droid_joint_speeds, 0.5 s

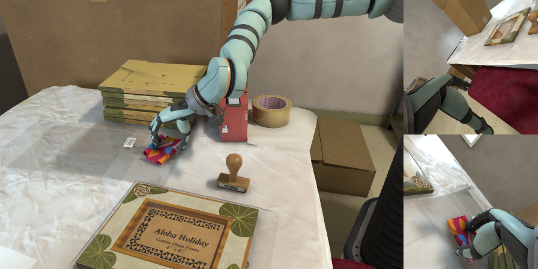R joints 58 81 -58 83 65 -84 118, 576 -569 30, 3 -15 -99, 46 -88 15, 43, tips 13 12 105, 18 67 106, 3 67 105. L joints 89 22 -64 112 95 -140 148, 464 -60 126, 0 0 -100, -100 0 0, 81, tips 13 10 103, 18 -89 104, 3 -89 105. Torso joints 140. Camera 996 -151 418, -67 -52 -53, -61 80 -2

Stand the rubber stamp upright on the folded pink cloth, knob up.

[0.00, 0.09, 0.06, 0.09, 0.21, 0.06, -0.14, 0.35, 0.000, 0.000, 0.000, 0.000, 0.003, 0.000, 0.000, 0.003, 0.001, 0.00, 0.00, 0.00, 0.00, 0.00, 0.00, 0.00, 0.00, 0.000, 0.000, 0.000, 0.000, 0.000, 0.000, 0.000, 0.000, 0.000, 0.000]
